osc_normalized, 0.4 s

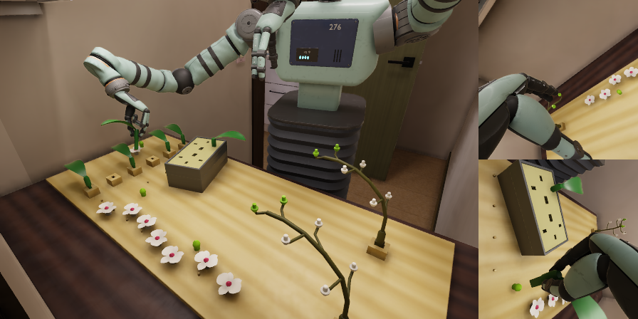R 458 -430 178, 39 4 -92, -35 93 -12, 2, tips 14 29 104, 14 49 105, 6 38 52. L 466 -42 377, 0 0 -100, -100 0 0, 81, tips 13 10 103, 18 -89 104, 3 -89 105. Base. Camera 966 129 474, -79 -37 -49, -41 91 -3

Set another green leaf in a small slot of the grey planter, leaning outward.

[-0.057, 0.145, 0.012, -0.186, -0.056, 0.415, 1.00, 0.000, 0.000, 0.000, 0.000, 0.000, 0.000, 0.000, 0.000, 0.000, 0.000, 0.000, 0.000, 0.000, 0.000, 0.000, -1.00, 0.000, 0.000, 0.000, 0.000, 0.000, 0.000, 0.000, 0.000, 0.000, 0.000, 0.000, 0.000]
